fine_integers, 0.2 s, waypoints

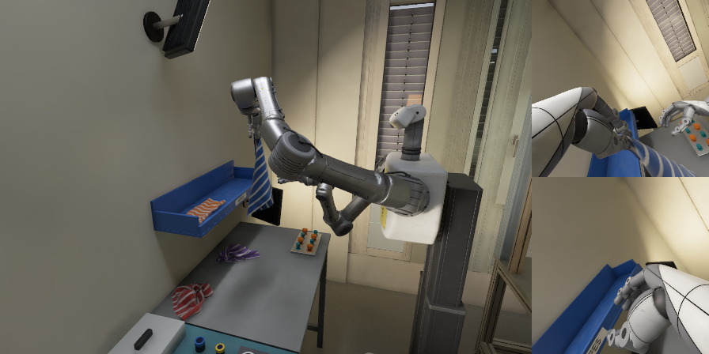R 584 -111 436, 92 30 -24, 31 -95 0, 39, tips 14 23 134, 25 78 135, 6 78 135, -12 79 132. L 635 59 663, 4 -25 -97, -17 95 -25, 0, tips 17 -45 135, 26 -56 136, 7 -53 136, -11 -52 132. Base. Camera 216 1178 831, 31 -91 -28, -95 -32 -1
58379,-11108,43606,-23058,-3703,-18032,3914,1406,2307,13403,2454,7836,13532,601,7846,13548,-1150,7855,13153,63533,5867,66349,-2695,30830,-3976,0,1748,-4452,13484,2614,-5557,13580,651,-5292,13635,-1121,-5158,13163,0,0,0

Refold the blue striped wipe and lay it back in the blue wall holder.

58546,-10787,43767,-22647,-4127,-17902,3276,1443,2726,13352,2455,7537,13482,602,7607,13547,-1152,7564,13154,63639,6100,66402,-1456,30962,-3305,0,2008,-6828,12519,2228,-4264,13038,565,-4504,13243,-1122,-5177,13145,12,1,-1
